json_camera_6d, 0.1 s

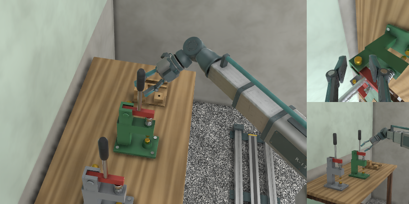R -38 -52 1225, -79 55 25, 59 60 54, 44. Camera 1127, 6 -66 -75
{"arm": {"position": [-0.038, -0.052, 1.225], "rotation": [-0.151, -0.574, 0.805, 0.588, 0.603, 0.540], "gripper": 0.044}}

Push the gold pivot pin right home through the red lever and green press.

{"arm": {"position": [-0.029, -0.063, 1.228], "rotation": [-0.152, -0.574, 0.805, 0.588, 0.602, 0.540], "gripper": 0.044}}
